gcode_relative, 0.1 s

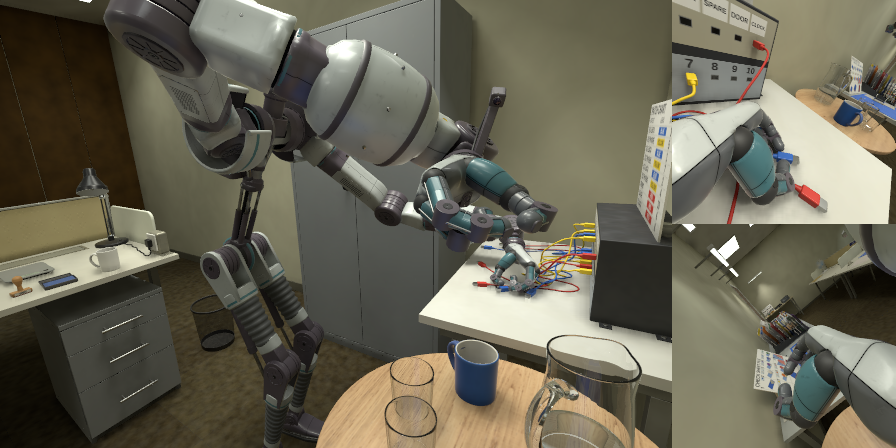R 736 -596 1158, 66 -67 -34, -71 -70 0, 7, tips 24 39 133, 26 78 135, 9 54 93. L 770 103 786, -47 -61 -64, -78 62 -1, 8, tips 24 -38 133, 26 -78 136, 8 -54 96. Base. Camera 702 -926 1251, -41 88 -24, 91 40 -7

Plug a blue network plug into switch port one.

T1 G91 G1 X0.0 Y0.0 Z0.0 A0.0 B0.0 C0.0 S7.0
T2 G91 G1 X-0.1 Y-0.4 Z-1.4 A0.0 B0.0 C0.0 S7.7
T2 M100 (middle) 0.1 0.2 -1.7
